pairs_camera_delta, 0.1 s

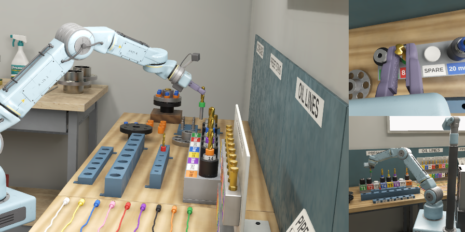R 94 -86 2011, 83 55 9, -2 19 -98, 11. Base. Camera 563, 6 -98 -20

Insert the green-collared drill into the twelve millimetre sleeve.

position x=+24 y=-13 z=+49 rotation rx=+0.8 ry=-7.3 rz=-1.8 grip=-11 | base forward=+0 left=+0 turn_left=+0.0
